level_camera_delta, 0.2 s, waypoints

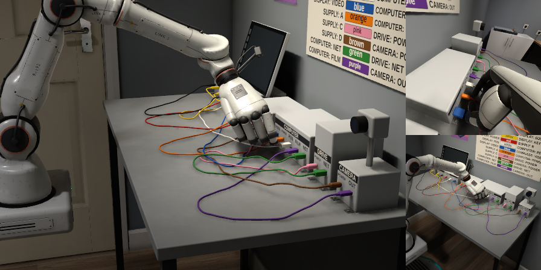R 175 495 1460, 40 91 12, 22 3 -98, 4, tips 24 48 155, 26 85 157, 9 62 105, -14 57 94, -31 56 85. Base. Camera 1327, 0 31 95, 100 1 0

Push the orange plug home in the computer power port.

R502504500500500500499t500500500i500500500m500500500r500500500l501500499 B500500500
